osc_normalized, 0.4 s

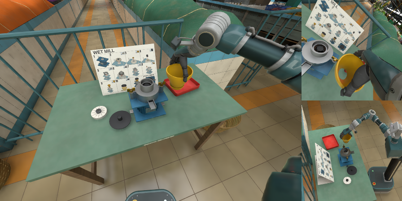R 576 -164 271, 0 0 -100, 97 24 0, 96, tips 15 -19 119, 22 114 120, 4 114 121, -13 111 119, -28 104 102. Base. Head -3 47. Camera 132 -9 566, 67 -4 -74, -6 -100 0

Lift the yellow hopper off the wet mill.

[-0.013, -0.237, -0.505, 0.000, 0.000, 0.000, -1.00, 0.000, -0.006, 0.000, 0.000, 0.000, 0.000, 0.000, 0.000, 0.000, 0.000, 0.000, 0.000, 0.000, 0.000, 0.000, 0.000, 0.000, 0.000, 0.000, 0.000]
